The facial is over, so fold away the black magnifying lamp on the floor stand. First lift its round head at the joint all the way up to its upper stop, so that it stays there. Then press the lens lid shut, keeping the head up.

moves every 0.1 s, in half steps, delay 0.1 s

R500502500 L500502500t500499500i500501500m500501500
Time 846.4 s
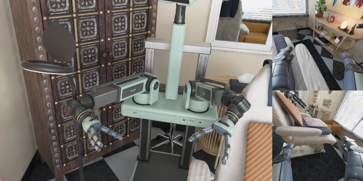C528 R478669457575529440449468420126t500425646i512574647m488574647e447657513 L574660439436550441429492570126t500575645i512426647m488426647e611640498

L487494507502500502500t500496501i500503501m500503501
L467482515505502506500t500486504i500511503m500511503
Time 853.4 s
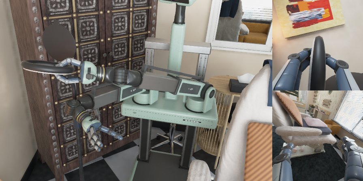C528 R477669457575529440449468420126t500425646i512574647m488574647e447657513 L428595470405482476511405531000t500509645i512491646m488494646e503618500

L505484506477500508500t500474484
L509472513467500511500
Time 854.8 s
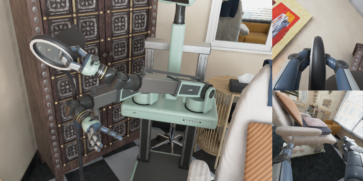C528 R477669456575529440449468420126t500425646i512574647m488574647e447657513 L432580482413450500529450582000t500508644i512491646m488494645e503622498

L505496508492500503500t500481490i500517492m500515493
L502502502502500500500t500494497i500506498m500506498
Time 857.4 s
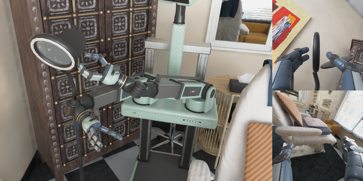C528 R477669457575529440449468420126t500425646i512574647m488574647e447657513 L452592487412452501526454585046t500532646i512469647m488469647e521632502

L528510618462484486500
L524510620460484484500
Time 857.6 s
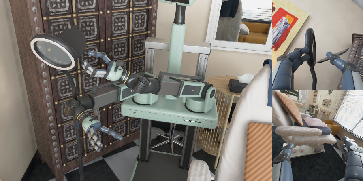C528 R478669457575529440449468420126t500425646i512574647m488574647e447657513 L454592496410456501520461590046t500532646i512469647m488469647e525631510

L514508615458482484500
L505506606458482484500
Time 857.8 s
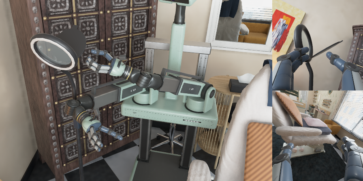C528 R478669457575529440449468420126t500425646i512574647m488574647e447657513 L456593506408460502514471595046t500532646i512469647m488469647e528630519

L491506593460482484500
L482504578462484486500
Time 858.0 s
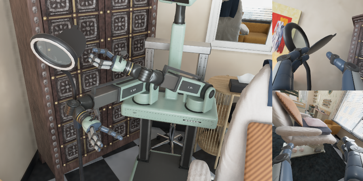C528 R478669457575529440449468420126t500425646i512574647m488574647e447657513 L456594515407464501508482598046t500532646i512469647m488469647e530629527

L474504557469486487500
L466502542475490491500
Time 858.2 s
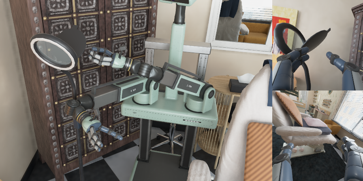C528 R478669457575529440449468420126t500425646i512574647m488574647e447657513 L454594522405469500502492600046t500532646i512469647m488469647e530627534

L451500527485494493500
L434494521
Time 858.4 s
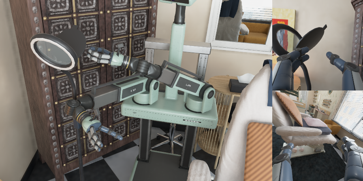C528 R478669457575529440449468420126t500425646i512574647m488574647e447657513 L451594525404471499499499600046t500532646i512469647m488469647e529626537

L426486506
L431476493
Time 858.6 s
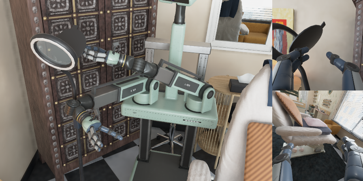C528 R478669457575529440449468420126t500425646i512574647m488574647e447657513 L445593526404472499499501600046t500532646i512469647m488469647e524625539

L450468479506500497500
L471462471514500497500
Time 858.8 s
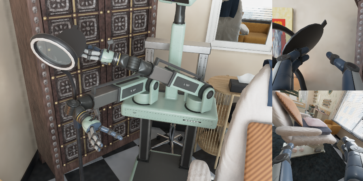C528 R477669457575529440449468420126t500425646i512574647m488574647e447657513 L439591526404473499499501600046t500532646i512469647m488469647e519622538

L484460463519500494500
L488460457523500492500
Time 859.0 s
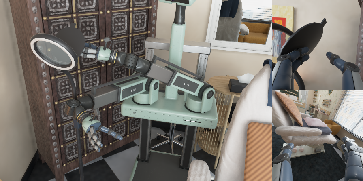C528 R477669457575529440449468420126t500425646i512574647m488574647e447657513 L437588523404474498499497600046t500532646i512469647m488469647e515619536

L485464453527500491500
L485468449527500491500
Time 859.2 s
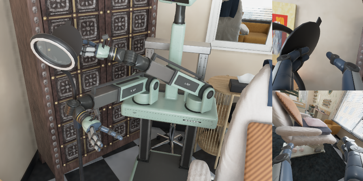C528 R477669457575529440449468420126t500425646i512574647m488574647e447657513 L436584520403476496499490600046t500532646i512469647m488469647e514615534

L485476449527500491500
L485482447525500491500
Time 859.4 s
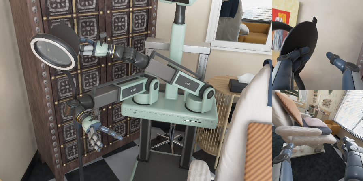C528 R477669457575529440449468420126t500425646i512574647m488574647e447657513 L434582516402479495498482598046t500532646i512469647m488469647e513611531

L487490455523500492500
L488494463519500494500
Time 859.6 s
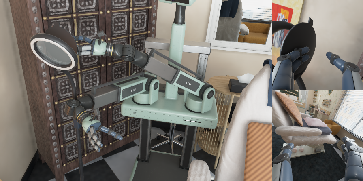C528 R477669457575529440449468420126t500425646i512574647m488574647e447657513 L433580511402482493498475597045t500532646i512469647m488469647e511607528

L493498473516498494500
L494500479512498497500
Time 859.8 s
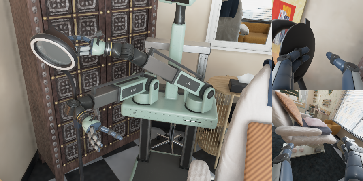C528 R477669457575529440449468420126t500425646i512574647m488574647e447657513 L432580508402484492497469595045t500532646i512469647m488470647e510605525

L496500482508500497500
L497500486506500497500
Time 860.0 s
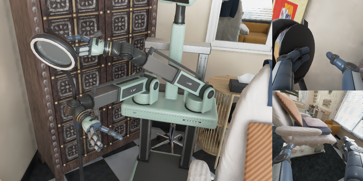C528 R477669457575529440449468420126t500425646i512574647m488574647e447657513 L431580507401486491496466594045t500532646i512469647m488470647e509604524

L499502488506500497500m500499499
L499502492
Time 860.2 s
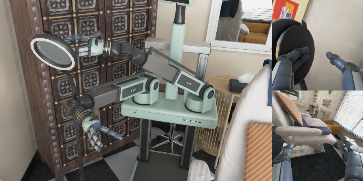C528 R477669457575529440449468420126t500425646i512574647m488574647e447657513 L431580505401487491496465593045t500532646i512469647m488470647e509603523

L499502492504500500500m500498500
L499502494504500500500
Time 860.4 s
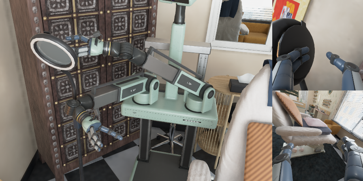C528 R477669457575529440449468420126t500425646i512574647m488574647e447657513 L431580505401487491496463593045t500532646i512469647m488470646e509603523

L499504492
L499506490m500497500
